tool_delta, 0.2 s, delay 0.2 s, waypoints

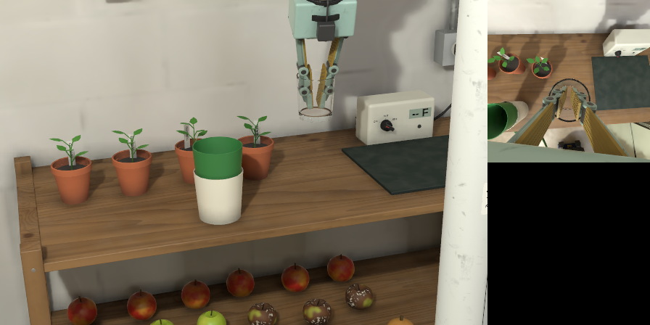R 138 506 1627, -3 95 32, 100 0 10, 21. Camera 721, -1 37 93, 100 2 0

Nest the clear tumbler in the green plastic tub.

R460405482504499487507
